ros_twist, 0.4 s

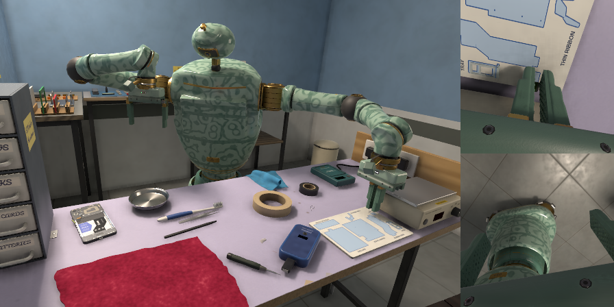R 411 -184 176, 0 -1 -100, 1 -100 1, 110. L 562 546 34, 2 0 -100, -82 -57 -1, 8. Base. Camera 1306 235 419, -93 -13 -34, -15 99 5

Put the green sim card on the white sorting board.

right_twist: {linear: {x: 0.000, y: 0.000, z: 0.000}, angular: {x: 0.00, y: 0.00, z: 0.00}}
right_gripper: {position: 0.110}
left_twist: {linear: {x: 0.002, y: -0.001, z: -0.027}, angular: {x: 0.00, y: 0.00, z: 0.00}}
left_gripper: {position: 0.006}
cmd_vel: {linear: {x: 0.000, y: 0.000}, angular: {z: 0.000}}
